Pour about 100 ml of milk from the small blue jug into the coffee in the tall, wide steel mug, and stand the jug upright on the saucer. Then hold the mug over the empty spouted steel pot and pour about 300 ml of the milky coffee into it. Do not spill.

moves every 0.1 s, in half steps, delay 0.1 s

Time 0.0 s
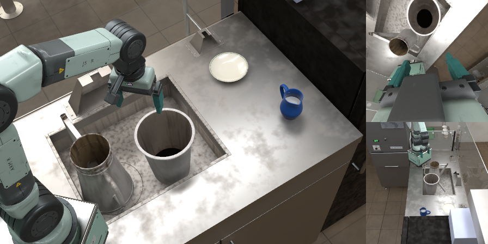C556 R455746428500600500597500476094e401660373

hold
R507506504501502498500
R516514508505504496496
R534528517512506493500
R554544530516510489497
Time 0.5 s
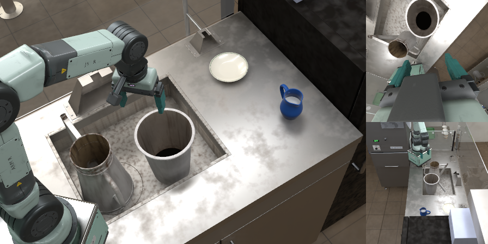C556 R457748430502600502597499474090e402661373

R572560540521516485500
R582566543525518483500
R586568544526518481500
R584566543527518480500
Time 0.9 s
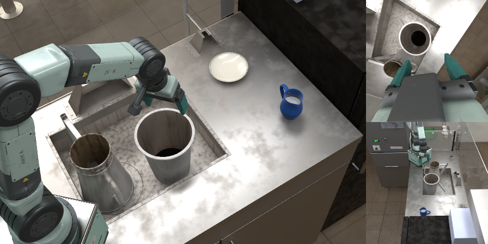C556 R472760438513598517593494463087e410662380

R584568543527518480500
R585568545527516480500
R586568544529518481500
R584564543528518482500
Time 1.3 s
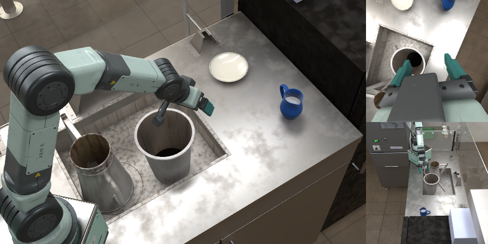C556 R490775448529590533586490451087e422668389

R585566541526518481500
R586566544526518481500
R586566544527518480500
R584562543527516480500
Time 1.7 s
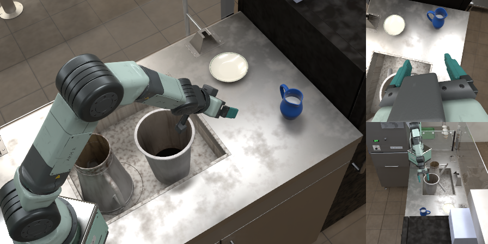C556 R508789456545578544577490437087e443679392

R584564540526516481500
R585564541528518482500
R583562542525516483500
R584566543523514484500
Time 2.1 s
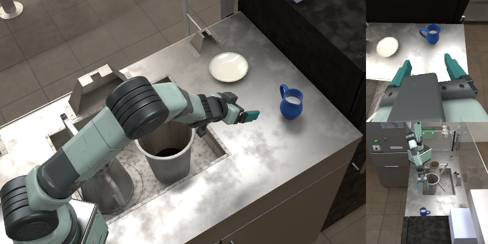C556 R526802465560562550568494427087e462698393

R586564544520512487500
R583564544516510489500
R582562543514508490500
R574558541513506492500
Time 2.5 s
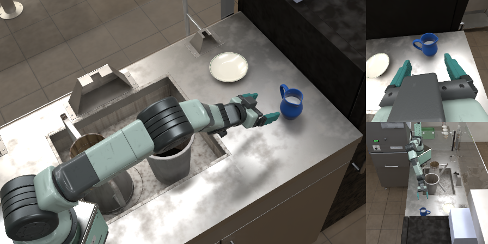C556 R543816474569550552561498421087e474721397

R558544532509506494500
R540532523506504494500
R522516514
hold
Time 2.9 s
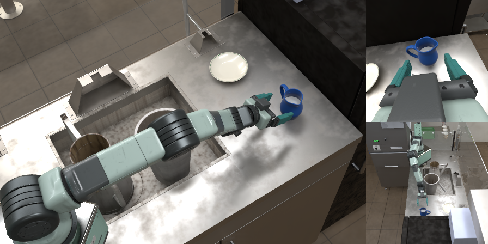C556 R554825480573544552558500419087e476740402

R502500501
hold
hold
R502500501
R507506507502496501500
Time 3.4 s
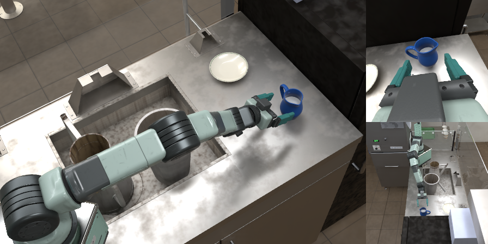C556 R555825480573544552559500419087e476742403

R514512511502490501497
R526520515501486498500
R532524521501484498500
R532524521501488498500
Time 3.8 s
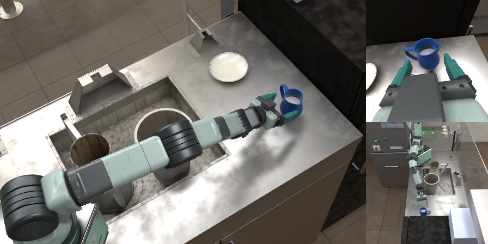C556 R559828483569543558564500424084e478748401

R527518517
R523516520500496500500
R522512521500498500500
R520512520
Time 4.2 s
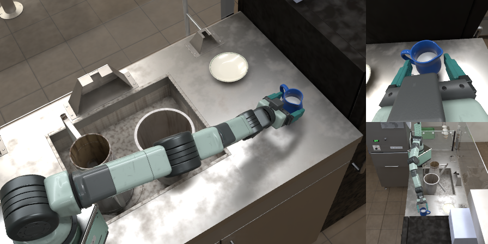C556 R564832487566543561568500427084e477761402

R515510517
R511508505
hold
hold
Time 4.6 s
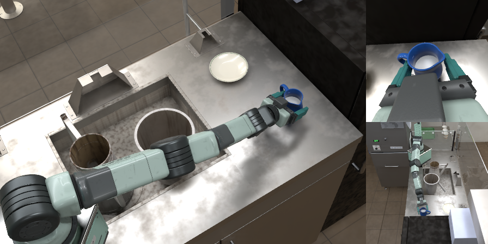C556 R567834489566543561568500427084e473772406

hold
hold
R500500500500500500468
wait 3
R500500500
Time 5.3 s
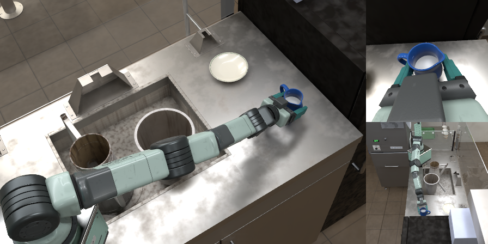C556 R567834489566543561568500427072e473772406

hold
R497494501
R496484500
R495468497
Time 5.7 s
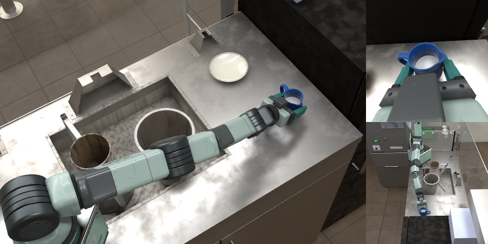C556 R567834489566543561568500427072e473771406

R494450491
R492446490
R494456491
R496476495
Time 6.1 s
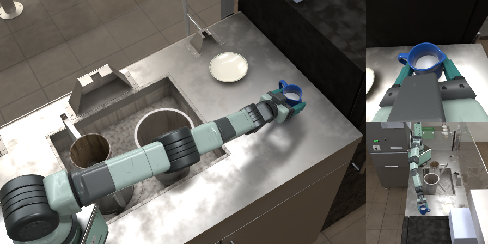C556 R565825488566543561568500427072e476758404

hold
hold
hold
R492492502501504498500
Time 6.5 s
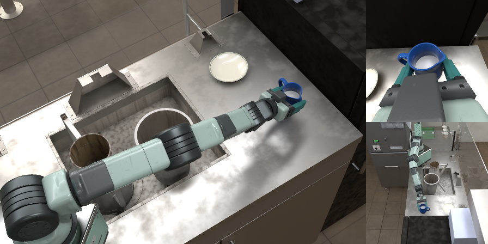C556 R565823487566543561568500427072e477754403

R482484498501510498500
R465474492500520500500
R454466482500528500500
R445458479500534500500e458406547
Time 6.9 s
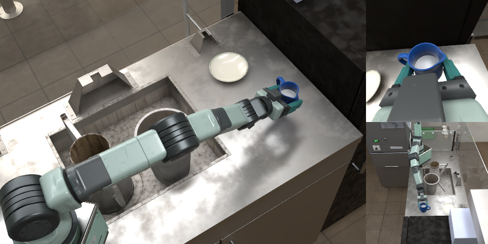C556 R561820487571543556562500422072e475745407

R439454477500536500500
R435452479500538500500
R432452480500540500500
R431454477500540500500
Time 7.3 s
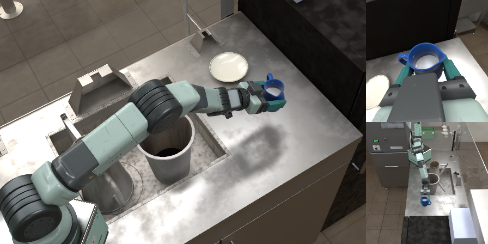C556 R548811482583543537541500409072e465726416

R431456477500538500500
R431458477500538500500
R430462479500538500500
R429472478500538500500
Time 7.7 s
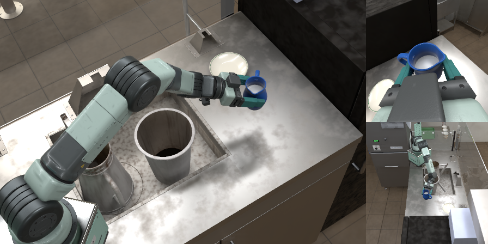C556 R534801477590543512514500401072e454715423

R428482479500538500500
R428490479500538500500
R429496480503538499500
R431498482505538496500e480512523
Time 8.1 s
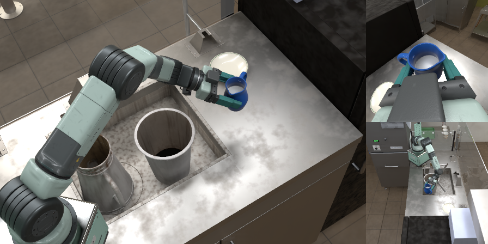C556 R519797472589543487486500401072e446711428

R431500482509536494500
R433500483512534489500
R436498485516532486500
R439498484517530485500
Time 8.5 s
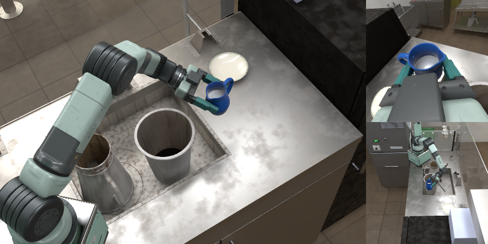C556 R505797468585541467461507408072e441713433

R440498485521526483500
R444500487524518477500
R449498491525512473500
R457498493523506472500
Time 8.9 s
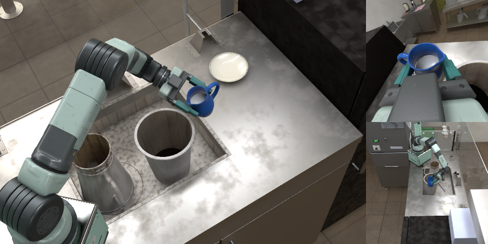C556 R492797465583536458448527419072e436714437

R458496494525502473500
R463496495524500475500
R467496495520500477500
R476498496515500481500
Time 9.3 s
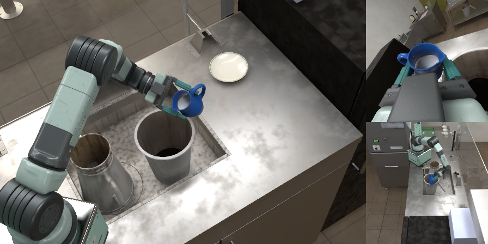C556 R483796463588526461453550427072e430713440

R485498497508500488500
R492500497503502495500
hold
R500498500501500498500
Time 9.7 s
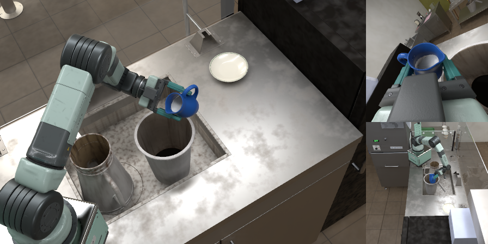C556 R480796462590521462458559431072e427714442

hold
hold
hold
hold
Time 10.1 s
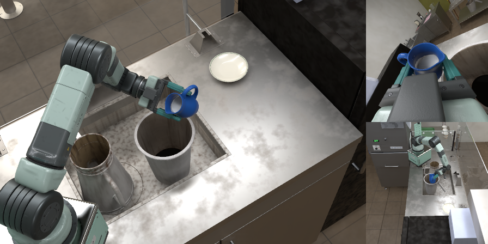C556 R480796462590520463458560432072e426714442

hold
hold
hold
hold
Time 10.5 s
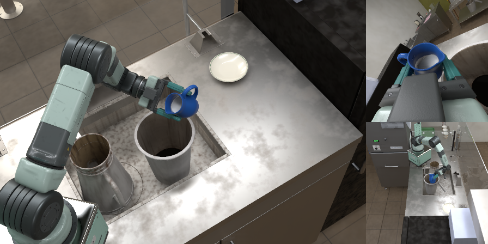C556 R480796462590520463458560432072e426714442

hold
hold
hold
hold
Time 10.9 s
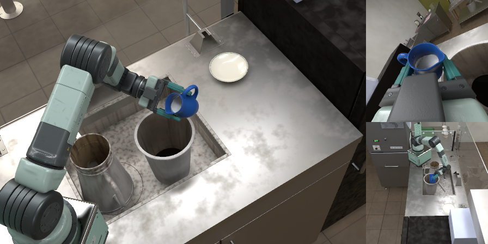C556 R480796462590520463458560432072e426714442

R502498501505500492500
R502496501513500484500
R500492500520500477500
R500490500525500473500
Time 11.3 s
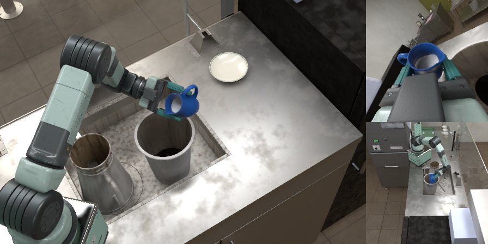C556 R480796463591517463462565434072e426716442

R499490502524500470500e492518512
R498490499523500472500
R498488499522500474500
R498486499521500475500
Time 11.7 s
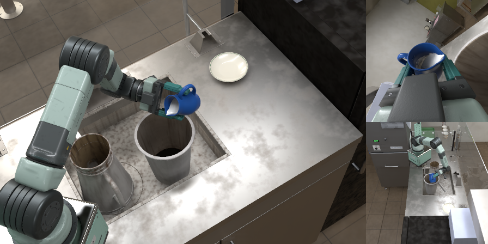C556 R480794463594505465476581447072e424719445

R497486498519500479500
R498488496515500481500e482508510
R497490498514500483500e476508511
R497490498511500486500e477506509
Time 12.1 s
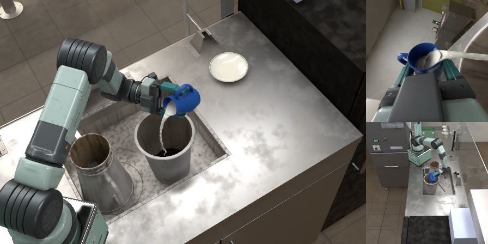C556 R479791462594495465490591459072e421721447

R497492498509500489500e484504506
R498494499507500493500
R500496500503500495500
hold
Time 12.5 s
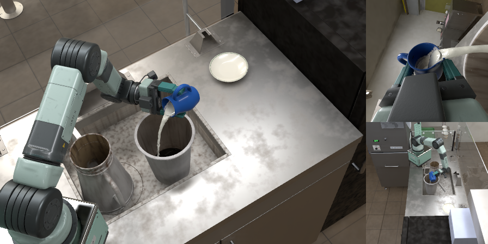C556 R479790462593490465497594466072e418722448

hold
hold
hold
hold
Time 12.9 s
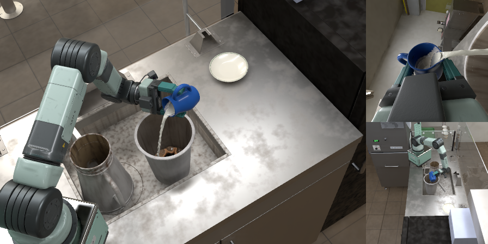C556 R479790462593489465498594466072e418722448

hold
hold
R502504501493500507500
R503510502485500516500
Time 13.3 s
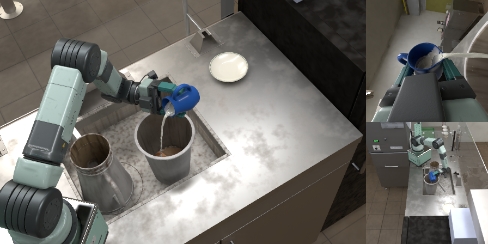C556 R479790462593489465498594466072e418722448

R505514503480500523500
R505514503478500526500
R503514502478500526500
R501512503478500526500
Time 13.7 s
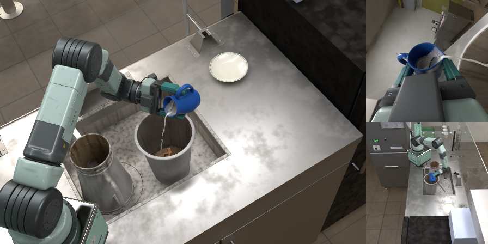C556 R479793462594499466484587454072e419720447

R502508501478500526500
R502506501479500525500
R500506500480500523500
R500504500481500521500
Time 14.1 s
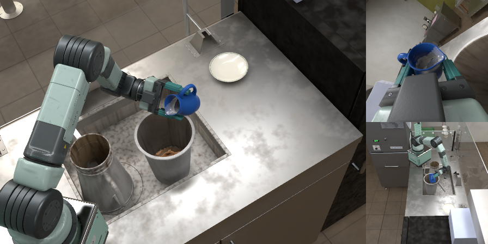C556 R480795463593511465468574441072e422716444

R500502500485500516500
R498502499489500514500
R498502499492500509500
hold
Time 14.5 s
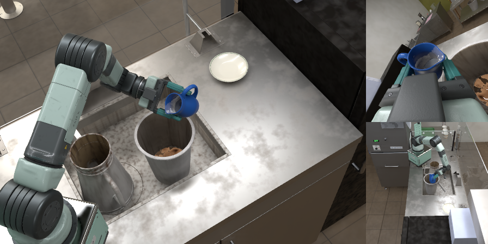C556 R480796463591520463459561432072e423714443

hold
hold
hold
hold
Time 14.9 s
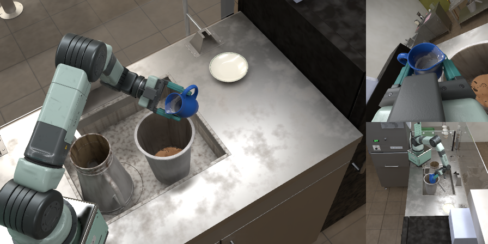C556 R479796463590520463458560431072e424714443

hold
R500498500
hold
hold
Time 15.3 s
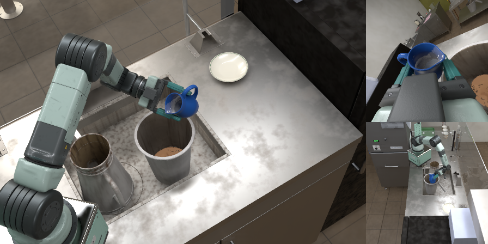C556 R479796463591520463458560431072e424714443

hold
hold
hold
hold
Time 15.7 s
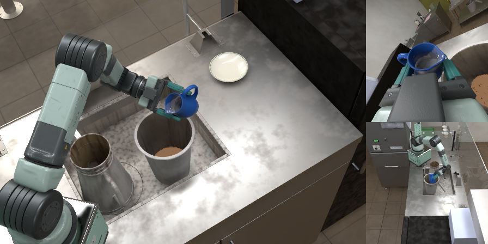C556 R480796463591520463458560431072e424714443

hold
hold
R505500508497496501500
R510500518493492503500
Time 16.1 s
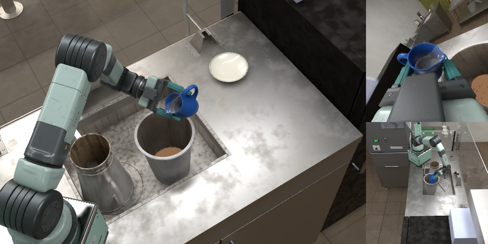C556 R480796463591520463458560431072e424714443

R519498534490486505500
R526498545483480508500
R532500554479474510500
R533500559479472510500
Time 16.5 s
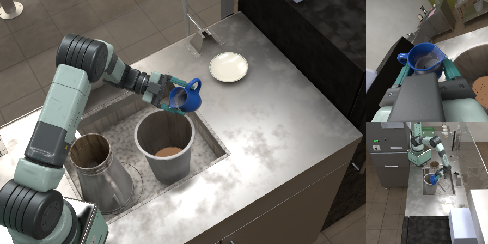C556 R483796469593521470463552423072e424715443

R534500562479472510500
R534500565476470511500
R534500562478470512500
R532500564478470512500
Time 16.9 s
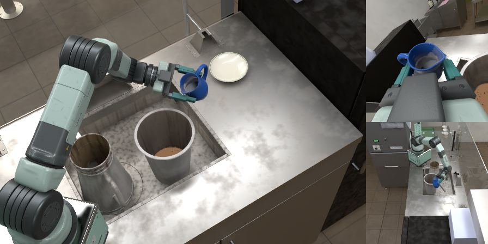C556 R490797482596525485477536410072e426716443

R531500563478472512500
R532500561476472511500e523506494
R532502561478470512500
R532502561479470510500
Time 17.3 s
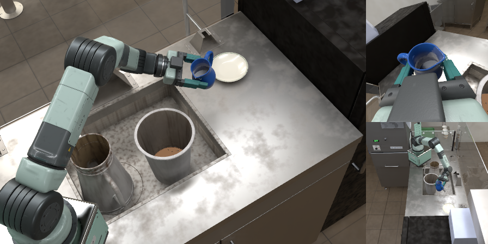C556 R497797495595533500494518402072e429717442

R530504565480468509500
R529508562483468508500
R527514561487464506500
R526518560492462505500
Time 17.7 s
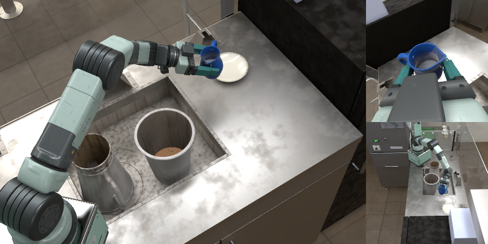C556 R504798508590540515515503401072e434720441

R524522556496462502500
R521522552499462502500
R518524552502460501500
R521524549503460499500
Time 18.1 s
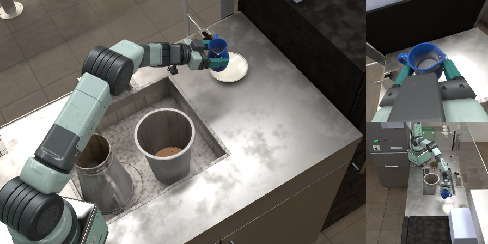C556 R509803520582543537542499409072e438725440

R517526547500460500500
R515526543500462500500
R512530544502462501500
R513540542502462501500
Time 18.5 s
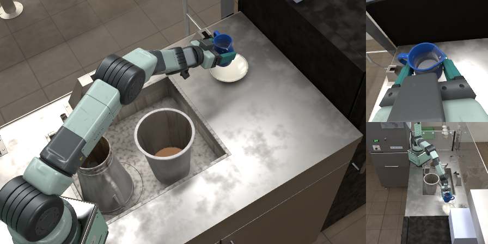C556 R513808530568543559566499424072e445732438

R514554540502468501500
R518566535500478500500
R512556522500488500500
R506538513
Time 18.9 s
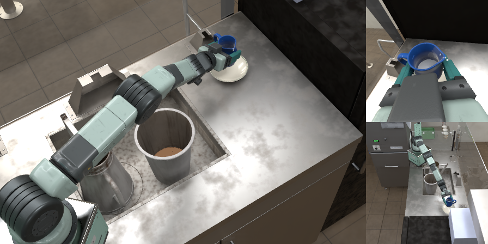C556 R516820539553543573581499441072e452750435

R503518507503500499500
hold
hold
hold
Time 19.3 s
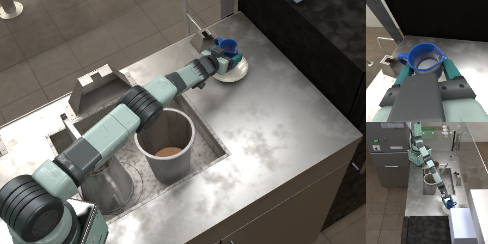C556 R517825540552543574582499443072e451759435

R502508501
R502518501
R501524503
R502524504
